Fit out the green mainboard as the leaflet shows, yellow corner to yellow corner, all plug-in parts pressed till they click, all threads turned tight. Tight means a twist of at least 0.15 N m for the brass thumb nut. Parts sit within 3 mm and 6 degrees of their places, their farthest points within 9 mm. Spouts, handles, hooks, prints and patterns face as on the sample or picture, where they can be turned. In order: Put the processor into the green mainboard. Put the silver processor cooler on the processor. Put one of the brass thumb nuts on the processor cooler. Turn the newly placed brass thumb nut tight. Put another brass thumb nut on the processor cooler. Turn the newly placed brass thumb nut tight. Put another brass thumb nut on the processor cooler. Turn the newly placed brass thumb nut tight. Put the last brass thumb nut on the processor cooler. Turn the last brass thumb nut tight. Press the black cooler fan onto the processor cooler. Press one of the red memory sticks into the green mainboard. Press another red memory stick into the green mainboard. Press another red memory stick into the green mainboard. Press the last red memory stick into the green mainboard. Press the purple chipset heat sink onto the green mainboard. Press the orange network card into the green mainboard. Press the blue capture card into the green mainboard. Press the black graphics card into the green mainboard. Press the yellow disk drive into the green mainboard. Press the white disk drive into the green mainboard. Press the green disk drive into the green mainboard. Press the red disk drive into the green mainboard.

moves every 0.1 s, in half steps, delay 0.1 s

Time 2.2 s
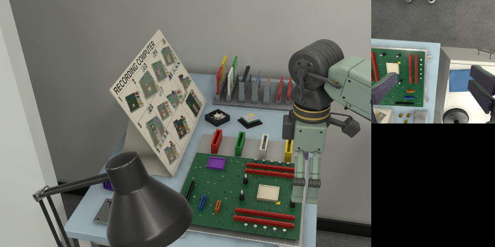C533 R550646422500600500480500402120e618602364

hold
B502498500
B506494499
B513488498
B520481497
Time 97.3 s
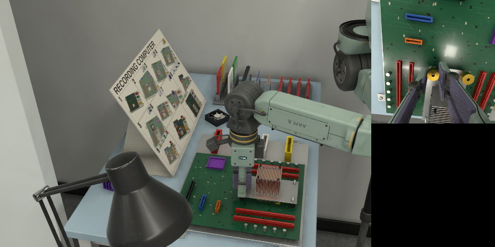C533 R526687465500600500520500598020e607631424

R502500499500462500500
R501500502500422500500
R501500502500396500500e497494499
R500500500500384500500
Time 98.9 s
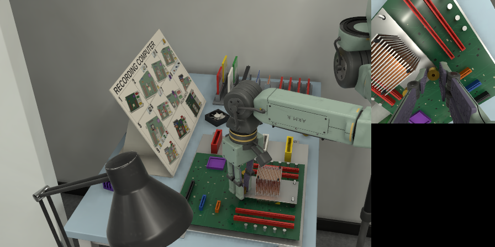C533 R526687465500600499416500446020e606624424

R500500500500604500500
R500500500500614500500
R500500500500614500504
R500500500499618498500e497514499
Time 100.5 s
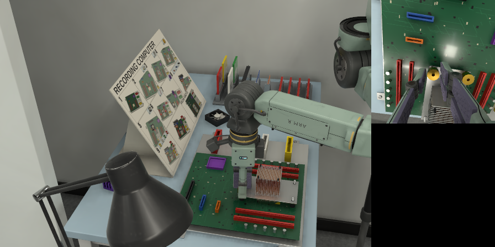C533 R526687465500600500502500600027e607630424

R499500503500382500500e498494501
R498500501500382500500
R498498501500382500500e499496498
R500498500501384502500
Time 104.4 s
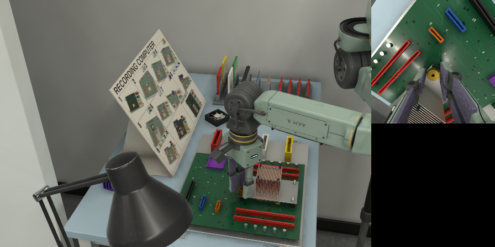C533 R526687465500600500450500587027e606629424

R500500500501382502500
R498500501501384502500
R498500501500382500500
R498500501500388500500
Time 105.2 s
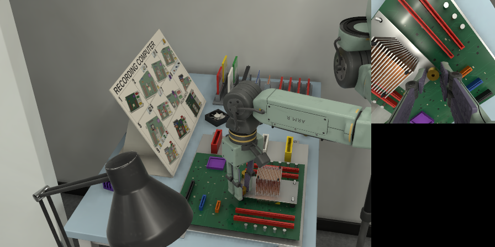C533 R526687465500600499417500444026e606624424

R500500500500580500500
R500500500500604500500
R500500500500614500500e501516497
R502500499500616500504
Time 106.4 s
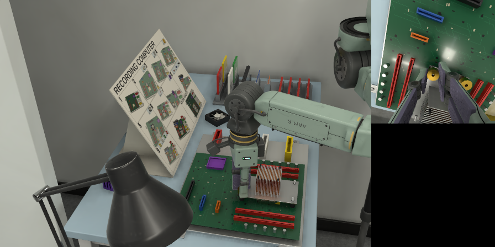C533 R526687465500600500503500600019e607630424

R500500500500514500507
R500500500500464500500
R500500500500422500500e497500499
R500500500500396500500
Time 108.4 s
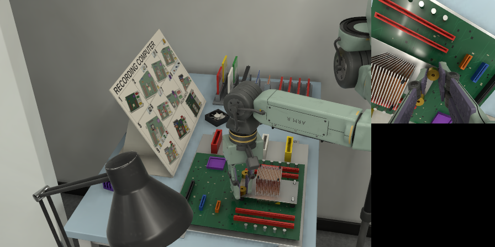C533 R526687466500600500400500491020e606626424

R500500500500618500500
R500500500500614500500
R499500498500616500500e502510499
R499500498499618498500
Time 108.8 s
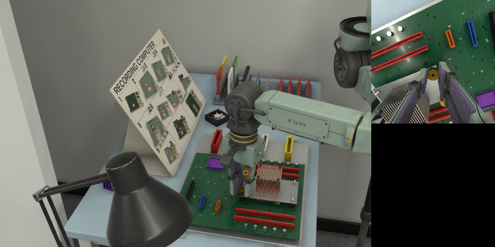C533 R526687466500600500421500561019e607628424

R499500498498616501500
R500500500498612501500e499512498
R500500500500594500500
R500500500499570498500
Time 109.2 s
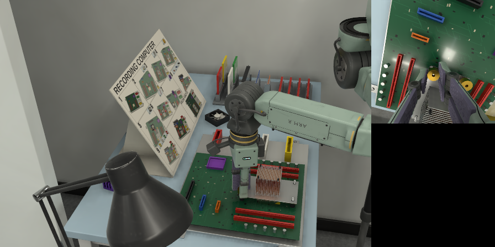C533 R526687465500600499503501600020e607630424

R502500499500538500500
R502500499500516500500
hold
hold
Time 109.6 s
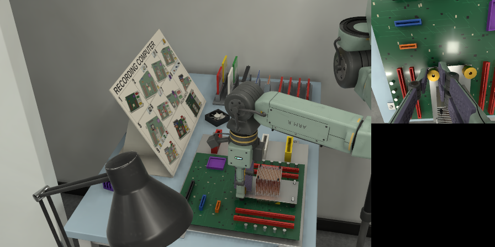C533 R526687465499600500534500594019e607631424

R502500499499500498510
R502500499499500498508
hold
hold
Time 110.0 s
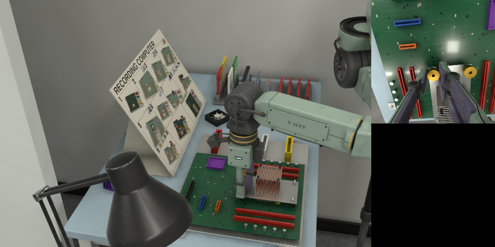C533 R526687465500600500535500594024e606631424

R500498500
R500490500
R500478500
R500460500
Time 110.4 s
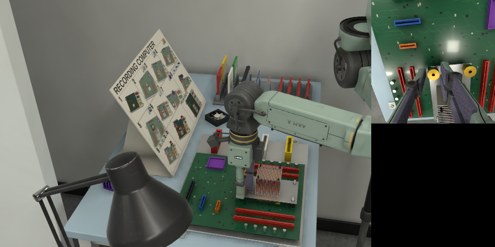C533 R526687465500600500535500594027e606630424

R500444500
R501438502
R501438502
R500452500
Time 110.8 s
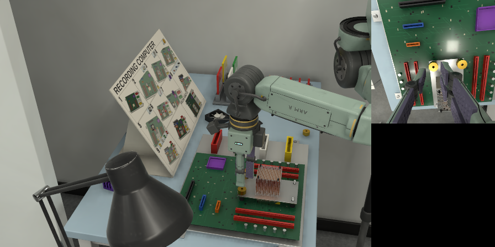C533 R526678465500600499535500594027e606625424

R499472498
R500488500
hold
hold
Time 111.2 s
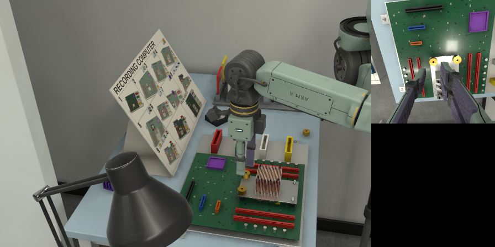C533 R526669465500600500535500594027e606621425

hold
B497502500
B489508500
B477517500
B466526500
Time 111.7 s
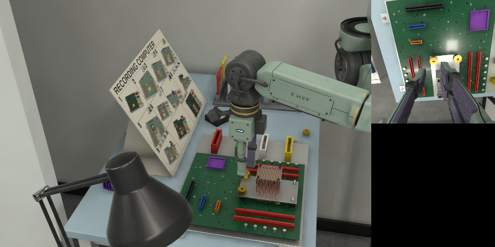C533 R527669465500600499535500594027e607621423

B458532501
B453535501
B452536501
B456533500
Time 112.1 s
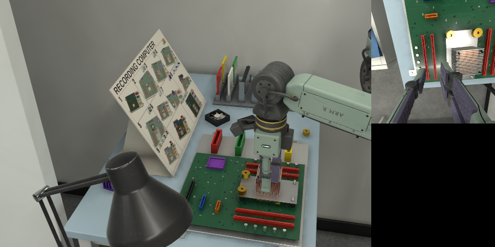C533 R540669447500600499535500594027e620621406

B462528500
B472521500
B482514500
hold
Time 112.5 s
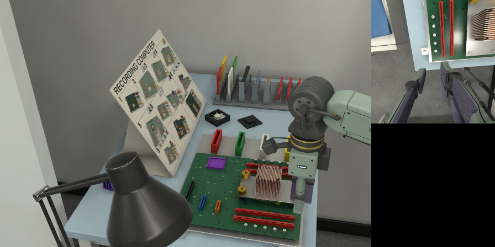C533 R554669430500600500535500594027e633621390

hold
hold
hold
hold
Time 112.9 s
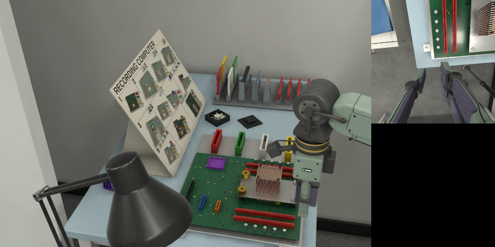C533 R554669429500600500535500594027e634621388

hold
R490496508
R476496515500498500503
R454504530500494500500
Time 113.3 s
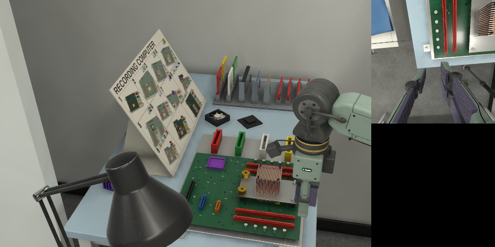C533 R554669429500600500535500594027e633621388

R433514544500492500500
R420518554500490500500
R413520558500488500500
R410520561501488502500
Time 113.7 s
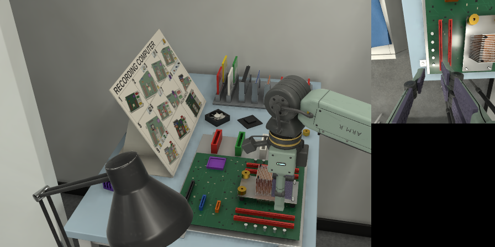C533 R541671438501600499529500596030e617619390

R410522561501490502500
R411522559501490502500
R411522559501490502500
R410522561501490502500
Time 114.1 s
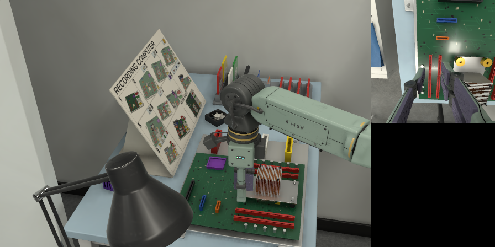C533 R522675451501600500522500598030e595619398

R408524562501488502500
R407524560499488503500e415518564
R409524560499488503500
R411524559501490502500
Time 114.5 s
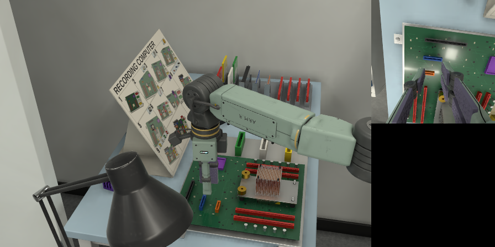C533 R502680464501600500513500599030e575621411

R411524559501490502500
R409526560501490502500
R413526558501490502500
R425524550501490502500
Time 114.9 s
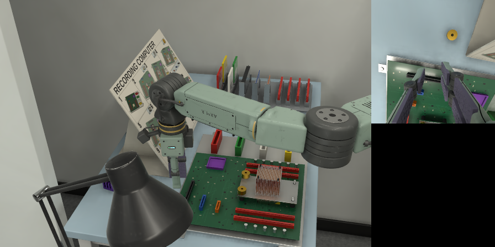C533 R483685476501600500506500600030e559625428

R438522540499492503500
R460520524
R481516511501498502500
R494508502
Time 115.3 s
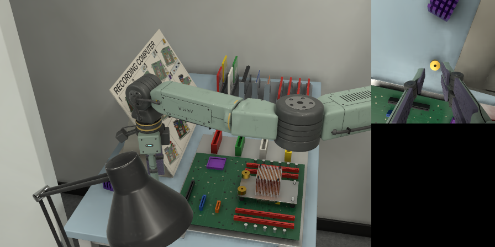C533 R470690485501600500500500600030e551628445

R498502501
hold
hold
R499512498
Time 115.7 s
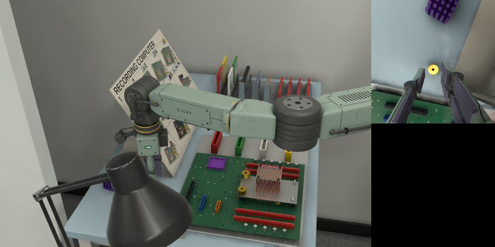C533 R470691486501600500500500600030e550629446

R497522499
R497528499
R500526500
R500518500
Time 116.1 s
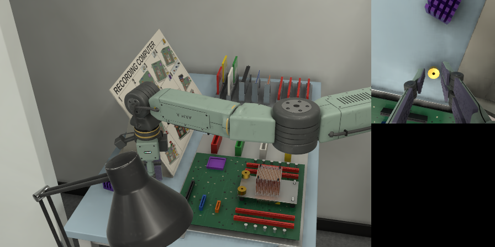C533 R469695486501600500500500600030e550630446

hold
hold
R502498499500500500483
hold
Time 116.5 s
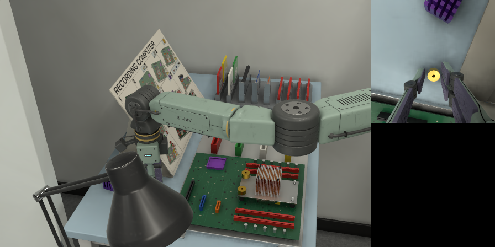C533 R469697486501600500500500600030e550632446

R500500500
hold
hold
hold
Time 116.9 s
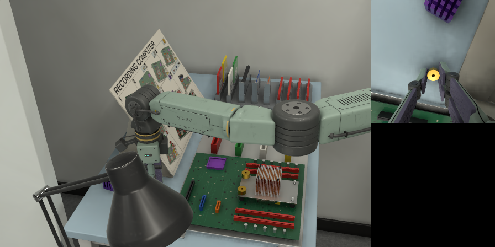C533 R469697486501600500500500600020e550632446

hold
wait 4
R498502501
hold
hold
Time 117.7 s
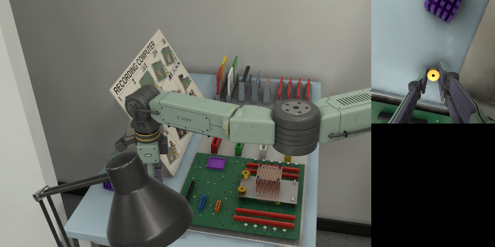C533 R469697486501600500500500600019e550632446

hold
R500492500
R504484499
R519474493
R538470488500498500500
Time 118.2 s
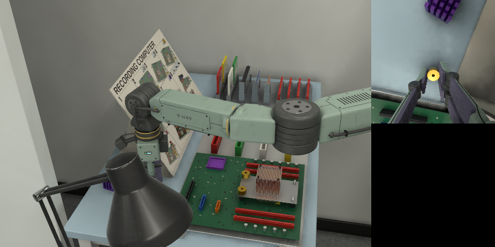C533 R470695486501600500500500600019e550631445

R561460479
R578454475500498500500
R589452471500496500500
R591454470501496497500
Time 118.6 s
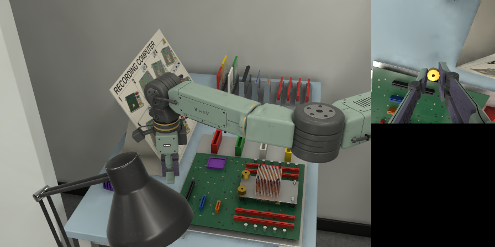C533 R481688482499600500499500600019e557626432

R591456470500496496500e556480432
R593458469
R593458469499496498500
R593460469
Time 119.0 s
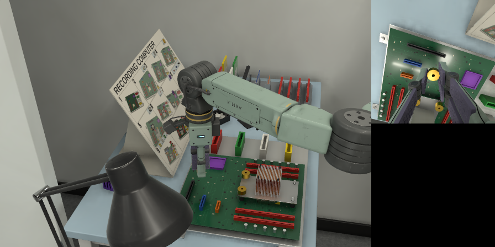C533 R504677474499600500496500600019e570620416

R595464469501496497500
R599468467501496497500
R599472467501496497500
R597476468501496497500
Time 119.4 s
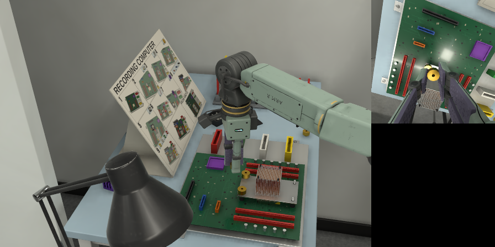C533 R524670468499600500493500600019e585615404

R601484467499496498500
R601496467499496498500e586508461
R593516469
R582536474501498497500
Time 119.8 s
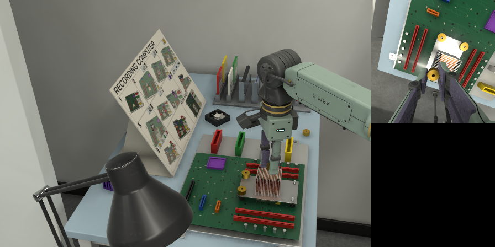C533 R543667462499600499490501600019e604614395

R555556482501498497500
R528564489
R511556496
R504536499
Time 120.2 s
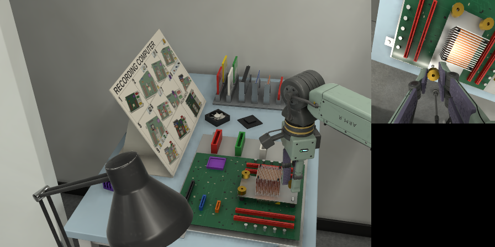C533 R555679457500600500489500599019e616621390

R502516499
hold
hold
hold
R500504500
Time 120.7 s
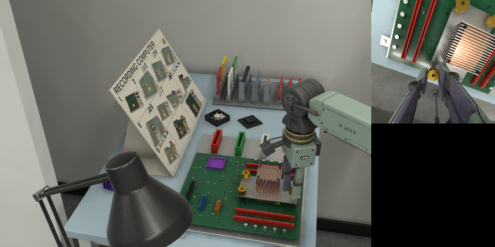C533 R556682457500600500489500599019e616623390

R500510500
R501514502
R501512502
R500512500
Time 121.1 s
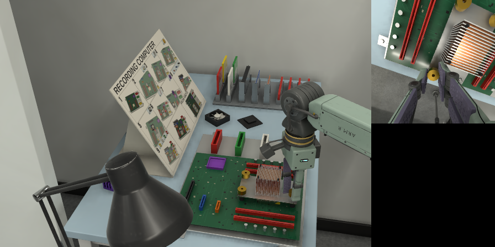C533 R556685457500600500489500599019e616624390

R498512501500502500500
R498508501500522500500
R498502501500550500500
R498498501501580502500
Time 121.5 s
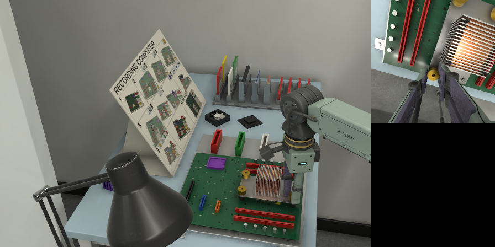C533 R556687457501600500500500600019e616625390

R498498501501604502500
R496498501500616500500e496520500
R499498503500618500500
R499498503500616500500
